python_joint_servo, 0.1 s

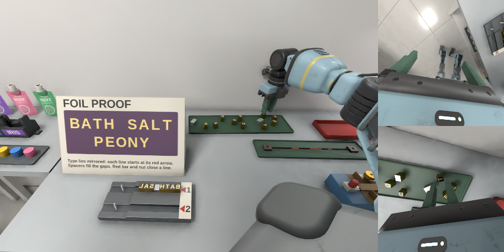R joints 115 75 -80 54 87 -91 -6, 465 -708 854, 1 0 -100, -28 -96 -1, 23. L joints 157 48 -85 115 126 -107 74, 380 209 1106, -1 0 -100, 0 -100 0, 110. Torso joints 336. Base. Head -40 38. Camera 203 -56 1249, 60 -51 -61, -64 -76 0
right.servo_j([1.999, 1.313, -1.400, 0.935, 1.525, -1.580, -0.098])
right.gripper.move(0.023)
left.servo_j([2.740, 0.838, -1.490, 2.008, 2.196, -1.861, 1.283])
left.gripper.move(0.110)
torso.move(0.336)
base.move(0.000, 0.000, 0.000)
head.move(-0.701, 0.660)

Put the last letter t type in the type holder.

right.servo_j([1.999, 1.312, -1.400, 0.939, 1.524, -1.579, -0.093])
head.move(-0.699, 0.659)
